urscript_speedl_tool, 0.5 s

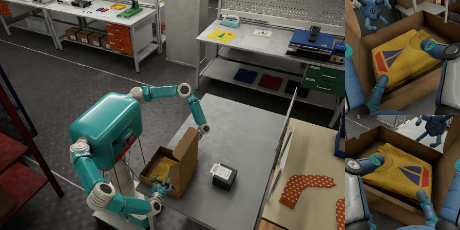R -86 1225 828, 23 23 95, 84 44 -31, 70, tips 0 -42 123, 96 0 108, 0 42 123, -93 0 111. L 33 1225 1036, -68 23 -70, -71 -45 54, 70, tips 0 42 123, 96 0 108, 0 -42 123, -96 0 108. Base. Camera 2131, -2 66 75, 100 3 0

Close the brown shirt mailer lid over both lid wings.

speedl(in_tool([0.008, -0.003, 0.029, 0.00, 0.00, 0.00]), a=5) # right
rq_move(113) # right
set_thumb([0.000, 0.000, 0.000]) # right
set_index([0.000, 0.000, 0.000]) # right
set_middle([0.000, 0.000, 0.000]) # right
set_ring([0.000, 0.000, 0.000]) # right
speedl(in_tool([0.011, 0.002, 0.036, 0.00, 0.00, 0.00]), a=5) # left
rq_move(112) # left
set_thumb([0.000, 0.000, 0.000]) # left
set_index([0.000, 0.000, 0.000]) # left
set_middle([0.000, 0.000, 0.000]) # left
set_ring([0.000, 0.000, 0.000]) # left
set_base([0.000, 0.000, 0.000])
